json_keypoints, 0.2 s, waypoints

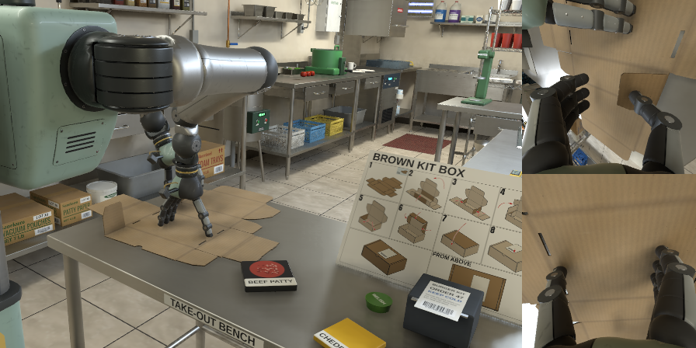R 499 -9 17, 1 0 -100, 3 100 0, 126, tips 0 -75 145, 23 74 146, 0 74 147, -23 74 147. L 617 79 73, -3 -57 -82, 3 82 -57, 60, tips 0 40 145, 23 -37 146, 0 -38 147, -23 -38 147. Base. Camera -472 -739 546, 85 44 -30, 47 -88 5
{"right": {"points": [498.5, -9.4, 137.1, 497.4, -81.9, 16.8, 501.3, 64.2, 17.5], "thumb": [0.0, -75.2, 145.3], "index": [23.0, 73.8, 146.5], "middle": [0.0, 73.9, 146.8], "ring": [-23.0, 73.9, 146.6]}, "left": {"points": [620.3, 147.5, 171.3, 618.0, 112.4, 49.8, 615.8, 46.5, 95.2], "thumb": [0.0, 40.3, 145.4], "index": [23.0, -37.5, 146.4], "middle": [0.0, -37.5, 146.6], "ring": [-23.0, -37.5, 146.6]}, "base": [0.0, 0.0, 0.000]}

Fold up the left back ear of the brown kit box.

{"right": {"points": [497.1, -9.6, 121.9, 495.5, -76.6, 1.4, 499.4, 59.3, 2.5], "thumb": [0.0, -57.3, 151.1], "index": [23.0, 68.6, 148.5], "middle": [0.0, 69.1, 148.7], "ring": [-23.0, 70.5, 148.1]}, "left": {"points": [619.6, 127.9, 159.7, 618.2, 99.2, 36.7, 615.9, 32.0, 77.6], "thumb": [0.0, 39.1, 145.5], "index": [23.0, -38.4, 146.7], "middle": [0.0, -38.5, 146.8], "ring": [-23.0, -38.5, 146.8]}, "base": [0.0, -0.1, 0.000]}
